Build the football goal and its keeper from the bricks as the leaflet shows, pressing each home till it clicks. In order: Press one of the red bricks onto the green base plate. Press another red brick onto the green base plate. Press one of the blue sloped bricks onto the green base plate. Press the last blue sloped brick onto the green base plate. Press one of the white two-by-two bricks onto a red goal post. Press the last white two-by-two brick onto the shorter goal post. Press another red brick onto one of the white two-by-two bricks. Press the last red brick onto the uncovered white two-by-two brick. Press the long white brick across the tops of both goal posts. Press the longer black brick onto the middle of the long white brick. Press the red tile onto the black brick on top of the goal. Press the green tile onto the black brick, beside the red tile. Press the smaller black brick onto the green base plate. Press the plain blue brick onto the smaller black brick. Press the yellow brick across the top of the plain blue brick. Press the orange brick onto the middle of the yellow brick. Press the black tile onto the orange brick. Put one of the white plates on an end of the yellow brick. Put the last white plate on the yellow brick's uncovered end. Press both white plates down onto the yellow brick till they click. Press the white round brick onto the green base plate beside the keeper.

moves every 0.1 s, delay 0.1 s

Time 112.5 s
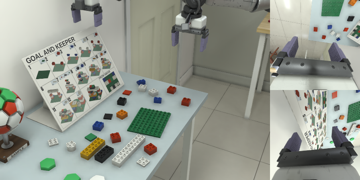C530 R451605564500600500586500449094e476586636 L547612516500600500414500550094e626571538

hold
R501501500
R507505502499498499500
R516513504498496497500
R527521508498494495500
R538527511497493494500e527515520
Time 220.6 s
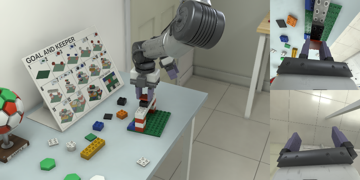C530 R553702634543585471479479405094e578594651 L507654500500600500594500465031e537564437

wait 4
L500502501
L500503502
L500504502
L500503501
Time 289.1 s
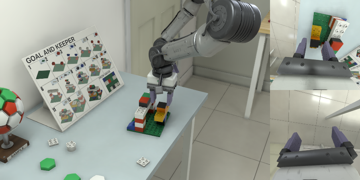C530 R553702634543585471479479405094e578594651 L522656493501600500407501537048e559562439

L485512457500508500500
L484516454500508501500
L483517454500508501500
L483516453500509500500
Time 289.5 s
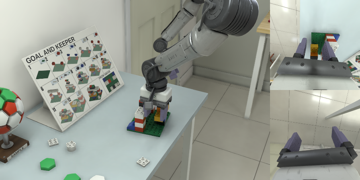C530 R553702634543585471479479405094e578594651 L515661475500600500412500547048e555556436

L484516453500509500500
L484517454500508500500
L485517456500508500500
L486516463500507500500
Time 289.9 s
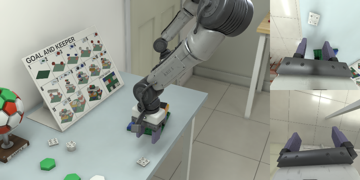C530 R553702634543585471479479405094e578594651 L508668455500600500418500558048e552555435

L489515471500506500500
L494512482
L497508491500502500500
hold
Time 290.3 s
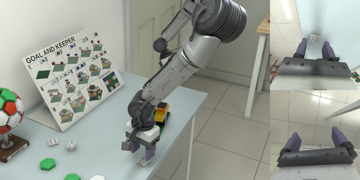C530 R553702634543585471479479405094e578594651 L504674445500600500423500563048e549559436

hold
hold
hold
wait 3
L500512500
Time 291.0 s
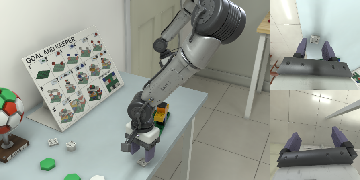C530 R553702634543585471479479405094e578594651 L504674444500600500423500564048e549560436

L500522500
L500522502
L499515501
L499508499
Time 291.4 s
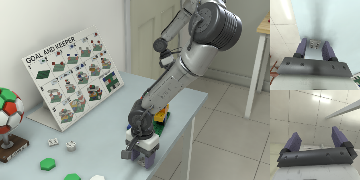C530 R553702634543585471479479405094e578594651 L504681445500600500423500564048e548566439

hold
L500500500
L500500500500500500460
L500500500500500500460
L500500500500500500460
hold
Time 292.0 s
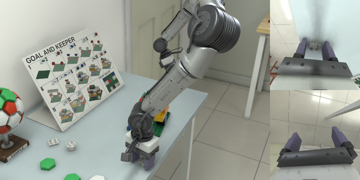C530 R553702634543585471479479405094e578594651 L504683444500600500423500564048e548568440

L500500500500500500460
L500500500500500500466
hold
hold
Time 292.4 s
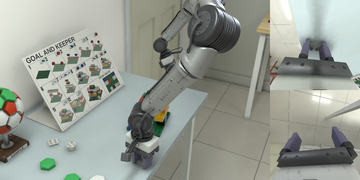C530 R553702634543585471479479405094e578594651 L504683444500600500423500564031e548568440

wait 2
L500496500
L500492501500499500500
L502486505500497500500
L505481511500496500500
L508479521500494500500
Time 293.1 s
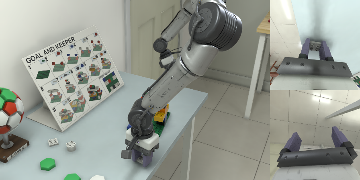C530 R553702634543585471479479405094e578594651 L504679445500600500422500562031e549565439

L511479530500493500500
L514481540500492500500
L516483545500491500500
L518484547500490500500e507495499
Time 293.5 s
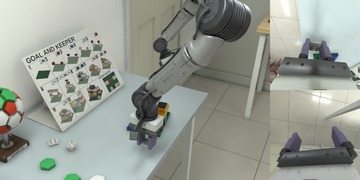C530 R553702634543585471479479405094e578594651 L508671457500600500416500554031e552559436

L517484547500491500500
L516486545501491500500
L515489543501491500500
L513494535500492500500
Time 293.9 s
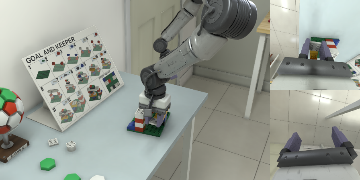C530 R553702634543585471479479405094e578594651 L516664477500600500410500543031e555558437

L509498526500494500500
L505503515500496500500
L502505506
L501504502
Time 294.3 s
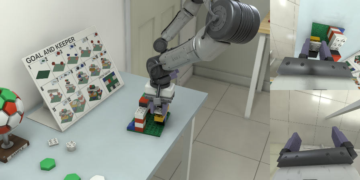C530 R553702634543585471479479405094e578594651 L520663489500600500406500534031e559563440

hold
hold
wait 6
L500501500
L500503501500500499500
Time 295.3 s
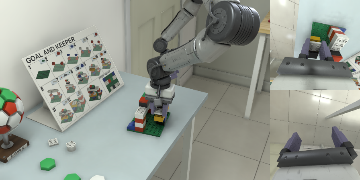C530 R553702634543585471479479405094e578594651 L520664489500600500406500534031e559565440

L500504502
L500504502
L500503501
L500503500
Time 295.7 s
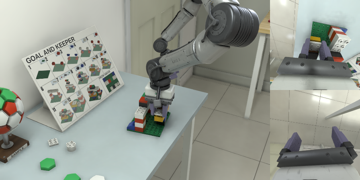C530 R553702634543585471479479405094e578594651 L520665490501600500406501534031e559566441

L500503500
L500503500
hold
hold
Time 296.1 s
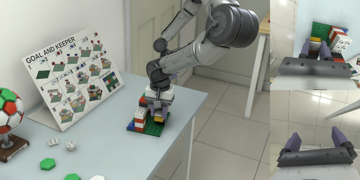C530 R553702634543585471479479405094e578594651 L520666490501600500406501534031e559567441

hold
L500501500
L500500500500500500511
hold
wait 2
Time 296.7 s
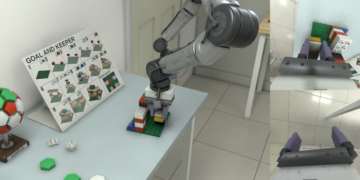C530 R553702634543585471479479405094e578594651 L520666490501600500406501534039e559567441

L500499500
L500495500
L500489500500500500506
L500479500500501500500
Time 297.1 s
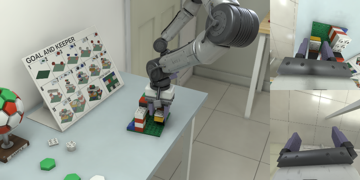C530 R553702634543585471479479405094e578594651 L520665490501600500406501534046e559566441

L499470500500503500500
L496466499500505500500
L490468498500507500500
L479479496500509500500
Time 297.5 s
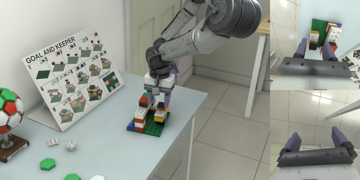C530 R553702634543585471479479405094e578594651 L519652489501600500408501539048e558558437

L468491494500511500500
L458503493500511500500
L451511491500511500500
L449514491500511500500
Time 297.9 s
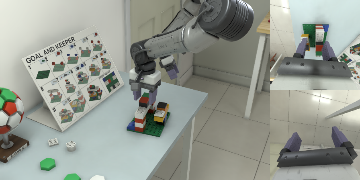C530 R553702634543585471479479405094e578594651 L505649487501600499415501552048e553559436

L448515491500512500500
L449515490500512500500e473526510
L449514490500511501500
L449513490500511501500
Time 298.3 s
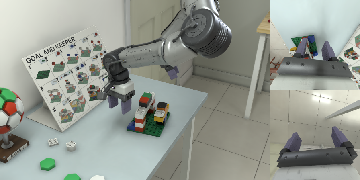C530 R553702634543585471479479405094e578594651 L482656483501600500425501566048e543571441

L449514491500511500500
L448515491500511500500
L448515491500512500500
L449514490500512501500
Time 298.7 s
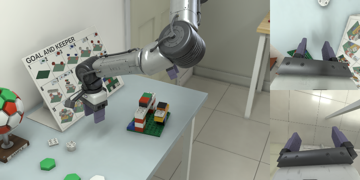C530 R553702634543585471479479405094e578594651 L460662479501600500437500578048e530581447

L450514490500511501500
L450514490500511500500
L451514491499511500500
L459514493499510501500
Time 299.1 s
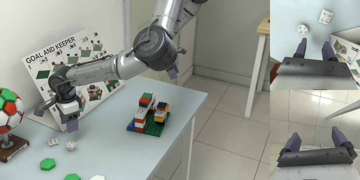C530 R553702634543585471479479405094e578594651 L439668475501600501451500587048e513587456

L468514494500508501500
L481511496500505500500
L490508498499503500500
hold
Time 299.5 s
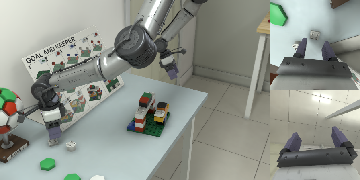C530 R553702634543585471479479405094e578594651 L427673473501600500460500592048e499590465

hold
hold
L500500499
hold
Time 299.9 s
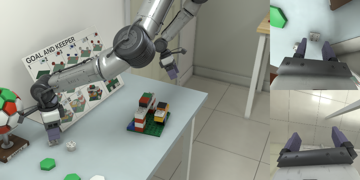C530 R553702634543585471479479405094e578594651 L426674473500600500461500592048e498590466

hold
hold
L502511499
L503521498500499500500
L503522500
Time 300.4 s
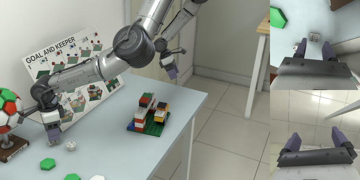C530 R553702634543585471479479405094e578594651 L426676473500600500461500592048e498591467

L501516501
L500508500
L499502499
hold
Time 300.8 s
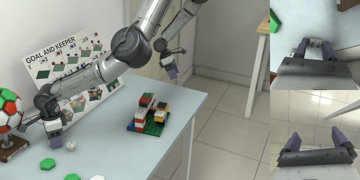C530 R553702634543585471479479405094e578594651 L427683473500600500460500592048e496593471

L500500500500500500460
L500500500500500500460
L500501500500500500460
L500500500
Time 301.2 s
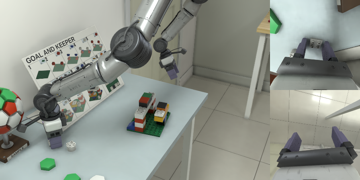C530 R553702634543585471479479405094e578594651 L427683472500600500460500592047e496593471

L500500500500500500460
L500500500500500500466
hold
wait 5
L500496500
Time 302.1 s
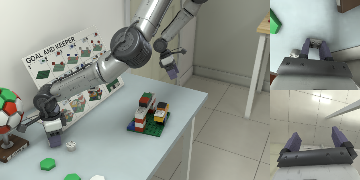C530 R553702634543585471479479405094e578594651 L427683472500600500460500592031e496593472

L501492500500499500500e503495491
L506486501500498500500
L512481503500496500500
L522479508500493500500
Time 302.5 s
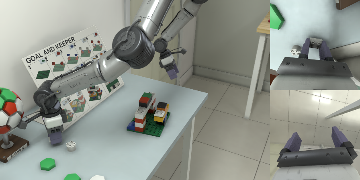C530 R553702634543585471479479405094e578595651 L428678473500600499458500591031e498592468

L531480512501492500500
L540482515501491500500
L546484516500490500500
L548485517500490499500
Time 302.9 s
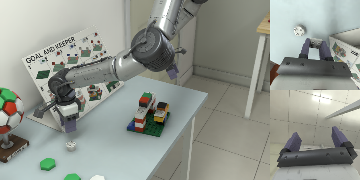C530 R553702634543585471479479405094e578594651 L442670478500600500447500585031e511589458

L548485518501490499500
L547485518501491500500
L548485518500491500500e532485485
L548485517500490500500
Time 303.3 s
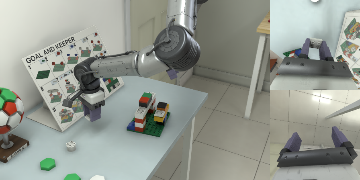C530 R553702634543585471479479405094e578595651 L463663485500600500436500577031e527585451

L547485517500490500500
L547485518501490499500
L547484518501491499500
L547484517500491500500
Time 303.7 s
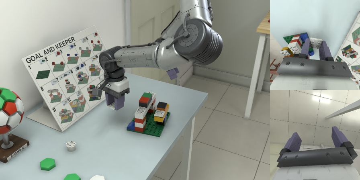C530 R553702634543585471479479405094e578594651 L483656493500600500425500566031e540579446

L547485517500490500500
L548485518500490500500
L547485518500491499500
L547485517500491499500
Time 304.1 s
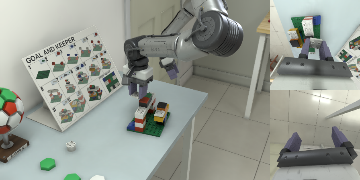C530 R553702634543585471479479405094e578594651 L504650500500600500417500555031e551572443

L545487516500490500500e518486497
L540494515500490500500e516491499
L533503513500491500500
L523517509500492500500
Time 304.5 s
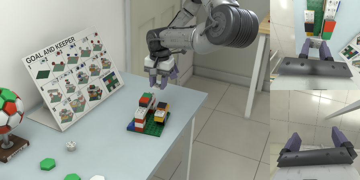C530 R553702634543585471479479405094e578594651 L522646506500600500410500543031e559567442

L513529505500493500500
L506535502500495500500
L501533501500497500500
L500525500
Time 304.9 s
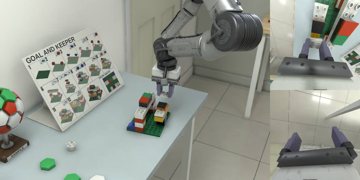C530 R553702634543585471479479405094e578594651 L527658508500600500406500534031e564572446

L500515500
L500507499
hold
hold
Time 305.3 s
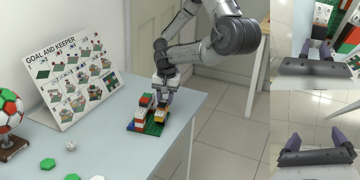C530 R553702634543585471479479405094e578594651 L527664508500600500406500534031e565576449

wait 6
L499501499501500499500
L499503498
L499503498
L499503498
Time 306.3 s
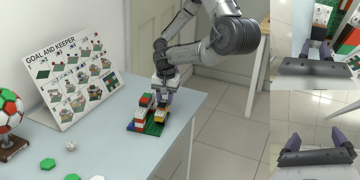C530 R553702634543585471479479405094e578594651 L527664508501600501406500534031e565576449

L499503499
L500504500
L500503500
L500502500
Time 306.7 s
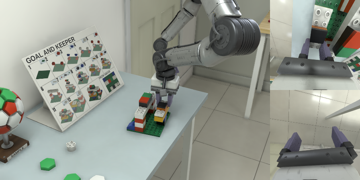C530 R553702634543585471479479405094e578594651 L526665507501600501406500534031e565576449

L500501500
hold
hold
hold
L500500500500500500511
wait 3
